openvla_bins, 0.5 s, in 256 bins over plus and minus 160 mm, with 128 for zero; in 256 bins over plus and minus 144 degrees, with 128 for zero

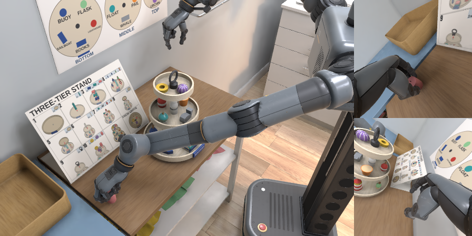R -9 -305 1315, 0 73 68, -88 32 -34, 27, tips 17 16 123, 26 76 125, 6 44 74, -13 40 66. L -229 257 1101, 0 73 68, 84 -37 40, 25, tips 17 -26 123, 25 -66 125, 6 -68 124, -13 -41 59. Base. Camera 970, 0 -74 -68

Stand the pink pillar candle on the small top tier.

128 128 128 128 128 128 73 128 128 128 128 128 128 128 128 128 128 128 128 133 104 115 128 129 129 26 128 128 128 128 128 128 128 128 128 128 128 128 128 128 128
